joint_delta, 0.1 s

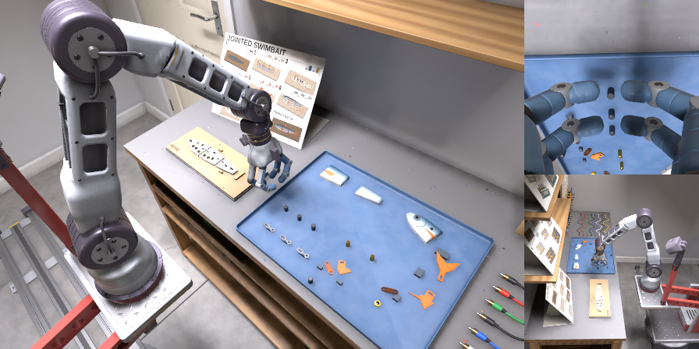R joints 10 14 124 -18 41 3, 730 -128 85, 0 -20 -98, 100 0 0, 17, tips 19 -17 131, 18 16 130, -18 16 130, -18 -16 130. Torso joints 303. Base. Camera 290 -616 806, 44 54 -72, 70 -71 -9

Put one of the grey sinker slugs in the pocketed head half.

R535510493475489485499t500500501i500501500m500501500r500499500
